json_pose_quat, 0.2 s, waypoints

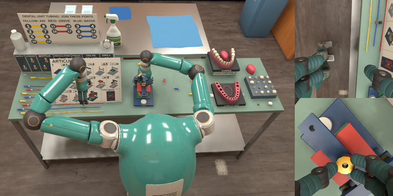R 479 -15 135, -1 0 -100, 73 68 -1, 16, tips 0 -17 145, 12 17 146, -12 16 147. L 287 334 310, 0 0 -100, 99 -13 0, 53, tips 0 36 145, 12 -34 147, -12 -35 147. Base. Camera -533 209 1387, 57 -15 -81, -17 -98 6
{"right": {"position": [0.479, -0.015, 0.135], "rotation": [0.003, -0.401, -0.916, 0.002], "gripper": 0.016, "thumb": [0.000, -0.017, 0.145], "index": [0.012, 0.017, 0.146], "middle": [-0.012, 0.016, 0.147]}, "left": {"position": [0.287, 0.334, 0.310], "rotation": [0.000, 0.750, 0.661, -0.001], "gripper": 0.053, "thumb": [0.000, 0.036, 0.145], "index": [0.012, -0.034, 0.147], "middle": [-0.012, -0.035, 0.147]}, "base": [0.000, 0.000, 0.000]}

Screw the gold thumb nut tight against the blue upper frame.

{"right": {"position": [0.478, -0.015, 0.133], "rotation": [0.004, -0.609, -0.793, 0.001], "gripper": 0.000, "thumb": [0.000, -0.012, 0.144], "index": [0.012, 0.013, 0.145], "middle": [-0.012, 0.011, 0.145]}, "left": {"index": [0.012, -0.035, 0.147]}}
